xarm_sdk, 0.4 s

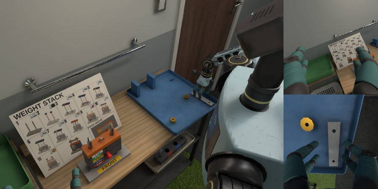R 159 -572 52, 0 0 -100, -45 -89 0, 56, tips 19 -36 131, 19 36 131, -19 36 131, -19 -36 131. L 443 321 417, 77 -63 -7, -62 -72 -32, 112, tips 19 66 131, 19 -66 131, -19 -66 131, -19 66 131. Base. Camera 190 451 871, 24 -71 -66, -94 -34 3
right.set_servo_cartesian([159.0, -571.9, 52.4, -179.9, 0.2, -26.6])
right.set_gripper_position(423)
right.move_thumb(19.0, -35.8, 131.5)
right.move_index(18.6, 36.1, 131.1)
right.move_middle(-18.6, 35.7, 131.0)
right.move_ring(-18.6, -36.0, 130.9)
left.set_servo_cartesian([442.8, 320.9, 416.9, -102.9, -71.0, -117.0])
left.set_gripper_position(850)
left.move_thumb(18.5, 66.1, 131.0)
left.move_index(18.6, -66.1, 131.0)
left.move_middle(-18.6, -66.1, 131.0)
left.move_ring(-18.6, 66.2, 131.0)
base.move(0.0, 0.0, 0.0)

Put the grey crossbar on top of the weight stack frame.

right.set_servo_cartesian([158.6, -572.0, 21.0, -180.0, 0.1, -26.6])
right.set_gripper_position(425)
right.move_thumb(19.1, -36.0, 131.5)
right.move_index(18.6, 36.4, 131.2)
right.move_middle(-18.6, 36.0, 131.0)
right.move_ring(-18.6, -36.4, 130.9)
left.set_servo_cartesian([443.2, 320.7, 416.8, -102.9, -71.0, -117.0])
base.move(0.0, 0.2, 0.0)
